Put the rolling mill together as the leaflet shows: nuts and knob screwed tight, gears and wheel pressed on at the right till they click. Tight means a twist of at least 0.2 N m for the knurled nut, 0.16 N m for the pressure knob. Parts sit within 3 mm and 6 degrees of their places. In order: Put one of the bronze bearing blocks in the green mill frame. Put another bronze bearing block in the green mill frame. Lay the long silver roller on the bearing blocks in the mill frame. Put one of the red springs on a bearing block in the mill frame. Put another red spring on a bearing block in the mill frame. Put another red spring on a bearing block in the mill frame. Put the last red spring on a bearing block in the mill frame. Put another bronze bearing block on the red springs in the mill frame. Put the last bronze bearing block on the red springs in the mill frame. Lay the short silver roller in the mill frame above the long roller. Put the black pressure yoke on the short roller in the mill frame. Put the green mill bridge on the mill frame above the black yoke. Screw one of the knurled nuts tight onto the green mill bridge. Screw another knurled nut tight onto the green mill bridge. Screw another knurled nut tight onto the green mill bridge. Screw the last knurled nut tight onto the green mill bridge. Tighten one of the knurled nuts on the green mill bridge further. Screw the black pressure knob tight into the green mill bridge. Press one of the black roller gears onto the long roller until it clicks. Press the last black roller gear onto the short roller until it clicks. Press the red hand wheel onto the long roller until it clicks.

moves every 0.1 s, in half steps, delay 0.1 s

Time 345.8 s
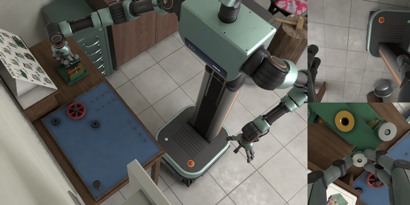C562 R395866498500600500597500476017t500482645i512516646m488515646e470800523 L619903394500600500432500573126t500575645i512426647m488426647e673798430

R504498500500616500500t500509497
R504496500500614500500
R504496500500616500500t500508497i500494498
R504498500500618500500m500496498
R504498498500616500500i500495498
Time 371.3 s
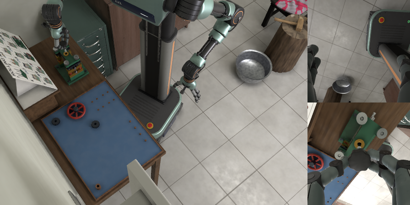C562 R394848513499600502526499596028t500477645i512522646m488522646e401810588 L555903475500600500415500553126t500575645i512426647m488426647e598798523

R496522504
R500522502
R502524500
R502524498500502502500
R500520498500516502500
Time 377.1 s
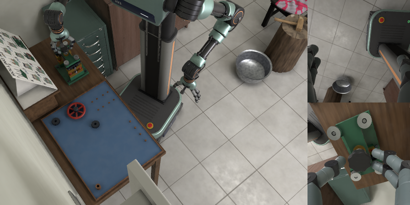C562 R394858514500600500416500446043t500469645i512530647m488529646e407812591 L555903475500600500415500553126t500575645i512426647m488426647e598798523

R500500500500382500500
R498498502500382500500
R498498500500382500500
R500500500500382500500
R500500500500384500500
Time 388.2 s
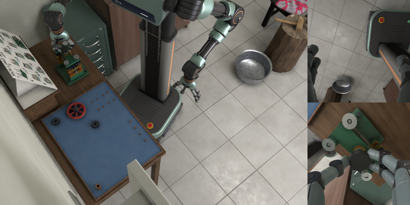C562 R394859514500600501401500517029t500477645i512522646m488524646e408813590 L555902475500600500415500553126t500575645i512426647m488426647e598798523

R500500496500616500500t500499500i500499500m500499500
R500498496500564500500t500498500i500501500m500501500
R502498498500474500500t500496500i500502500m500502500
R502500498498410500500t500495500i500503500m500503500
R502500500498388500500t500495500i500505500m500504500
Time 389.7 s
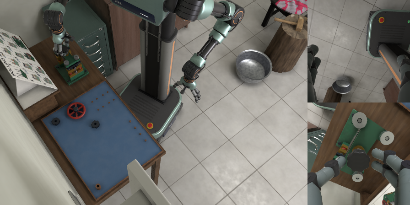C562 R393859514500600500489500401043t500470645i512529647m488529647e407813590 L555903475500600500415500553126t500575645i512426647m488426647e598798523

R500498500500384500500
R500500500500386500500
R498500498500386500500
R500498498500386500500
R500498498500384500500
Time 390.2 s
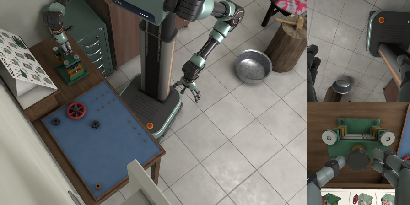C562 R393859513500600500574500433043t500470645i512529647m488529647e407813590 L555903475500600500415500553126t500575645i512426647m488426647e598798523

R500500500500384500500
R500500500500386500500
R500498500500382500500
R502498498500382500500
R502500498500384500500t500504501i500495500m500495500
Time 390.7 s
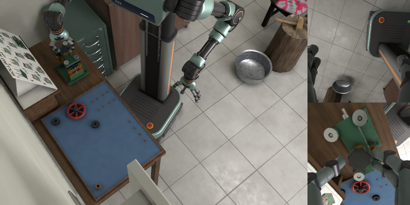C562 R393859513500600500591500542043t500470645i512529647m488529647e408813590 L555903475500600500415500553126t500575645i512426647m488426647e598798523

R502500498500384500500
R500498500500402500500t500504500i500495500m500495500
R500498500500446500500i500498500m500498500
Rt500505498i500496499m500497499
Rt500511497i500491498m500492498
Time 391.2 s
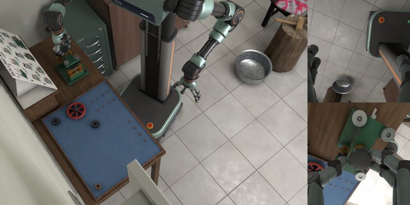C562 R393859513500600500535500594034t500474645i512526647m488524647e408814589 L555903475500600500415500553126t500575645i512426647m488426647e598798523

Rt500517494i500486496m500487496
Rt500514495
R500498500500516500500i500486496m500488497
R500498500500560500500t500512496i500487496m500489497
R498498500500596500500m500490497
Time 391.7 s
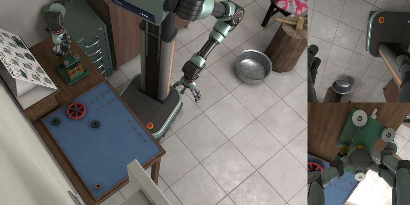C562 R393859513500600500539500592028t500478644i512524647m488522646e408814589 L555903475500600500415500553126t500575645i512426647m488426647e598798523

R500500500500610500500t500511497i500489497
R500500500500614500500m500491498
R502498500500612500500t500510497i500490497m500492498
R502500500500614500500
R502500500500612500500t500510497i500491498m500493498
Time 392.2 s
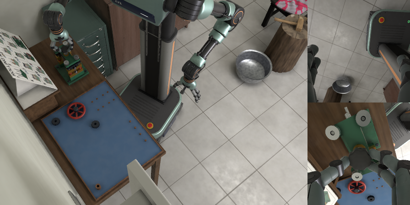C562 R393859513500600500598500520028t500477645i512523646m488521646e408813590 L555903475500600500415500553126t500575645i512426647m488426647e598798523

R502498500500614500500t500509497i500492498m500494498
R504500500500614500500
R504500498500614500500i500493498m500495498
R504500498500612498500
R504500498498612498500m500495499
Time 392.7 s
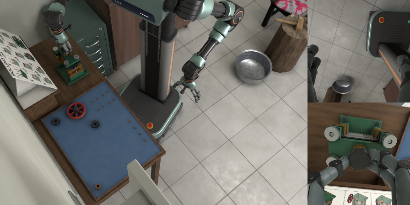C562 R393859514500600500567501426028t500476645i512523646m488521646e408813590 L555903475500600500415500553126t500575645i512426647m488426647e598798523

R504498498498612500500
R506498497500614500500
R506500497500614500500
R505500494500612500500
R505498494500614500500
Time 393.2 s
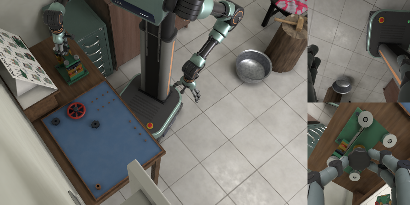C562 R393859514500600500461500408028t500476645i512523646m488521646e408813590 L555902475500600500415500553126t500575645i512426647m488426647e598798523

R505498494498612500500
R505500493498612500500
R503500492498612500500
R503498492500612500500
R503498492500612500500t500506498i500496499m500497499
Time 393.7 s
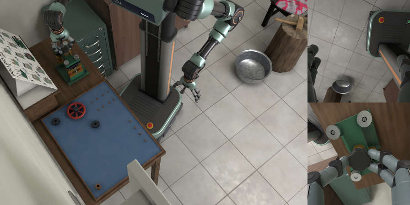C562 R394859514500600500401500486028t500477645i512523646m488521646e408813590 L555902475500600500415500553126t500575645i512426647m488426647e598798523

R501500492500612500500t500501500i500499500m500499500
R501500492500580500500t500498500i500501500m500501500
R499498494498496500500t500497500i500502500m500502500
R500500496498420500500t500496500i500503500m500502500
R500500500500392500500t500495500i500504500m500505500
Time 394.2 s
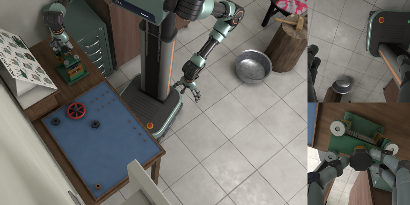C562 R394859513500600500406500533033t500475645i512525647m488525647e408813590 L555903475500600500415500553126t500575645i512426647m488426647e598798523

R502498500500386500500
R500498500500386500500m500504500
R500498502500388500500t500499501m500501500
R500500502500388500500t500499501
R500500502500386500500
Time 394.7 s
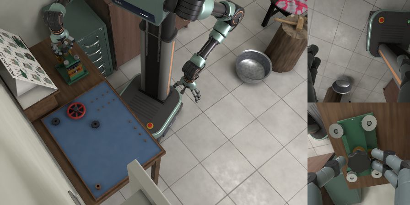C562 R394859513500600500417500444042t500470645i512529647m488530647e408813590 L555903475500600500415500553126t500575645i512426647m488426647e598798523

R500500500498388500500
R498498500498388500500
R498498500500388500500
R498498500500390500500
R500500500500388500500
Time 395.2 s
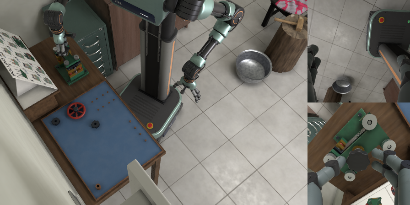C562 R393859514500600500507500400043t500469646i512529647m488529647e407812591 L555903475500600500415500553126t500575645i512426647m488426647e598798523

R500500500500388500500
R500500498500388500500
R500498498500390500500
R500498498500390500500
R500498500500388500500
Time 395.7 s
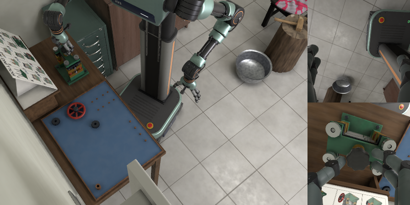C562 R393859513501600500593500463043t500469646i512529647m488529647e408813590 L555903475500600500415500553126t500575645i512426647m488426647e598798523

R500500500500386500500
R500500500498386500500
R500500498498388500500
R502498498500388500500t500506500i500495500m500494500
R502498498500388500500
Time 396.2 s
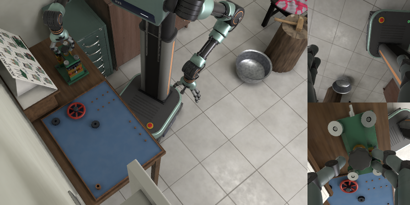C562 R393859513501600500578500562043t500470646i512529647m488529647e408813590 L555903475500600500415500553126t500575645i512426647m488426647e598798523

R502498500500406500500t500506500i500495500m500494500
R500500500500448502500t500502499i500499499m500499499
R500500500t500506498i500495498m500496498
R500500500500498500500t500510496i500491497m500492497
Rt500514495i500488497m500489497
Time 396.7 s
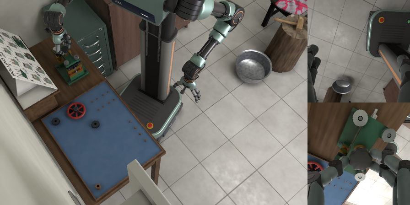C562 R394859513500600500535500594030t500477645i512525646m488523646e409814590 L555903475500600500415500553126t500575645i512426647m488426647e598798523

Rt500514495i500487497m500489497
R498498500500518500500t500514495i500486496m500489497
R498498500500562500500
R498498500500598500500t500512496i500488497
R498498500500612500500m500491498
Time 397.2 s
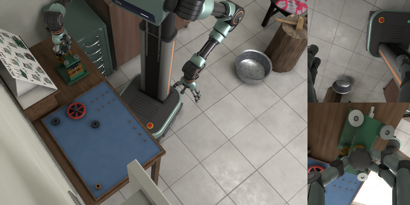C562 R393859513500600500560500580027t500479644i512524646m488522646e408813590 L555903475500600500415500553126t500575645i512426647m488426647e598798523

R500498500500616500500
R502498500500618500500t500511496i500489497
R502498500500616500500t500511497m500492498
R502498500500616500500t500511497i500491498m500493498
R502498500500618500500t500510497m500494498
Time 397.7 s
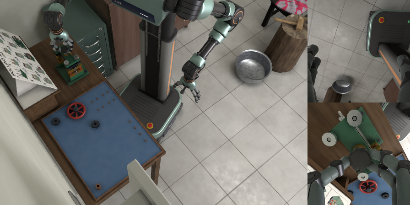C562 R393859513500600500600500498027t500478645i512524646m488521646e408813590 L555903475500600500415500553126t500575645i512426647m488426647e598798523

R504498500500618500500i500492498
R504498500500618500500t500509497i500493498m500495499
R504498498500616500500i500494498m500496499
R506498499500616500500
R506498499498614500500
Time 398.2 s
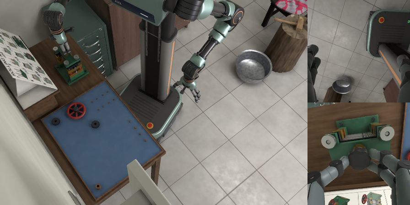C562 R393859514500600500545500411028t500477645i512523646m488521646e408813590 L555902475500600500415500553126t500575645i512426647m488426647e598798523

R506498497498618500500
R506498497500614498500t500517494i500489497m500491497
R507498495500614498500t500523490i500484495m500486495
R505498494498616500500t500524490i500483494m500485495
R505498493498616500500i500482494m500485495
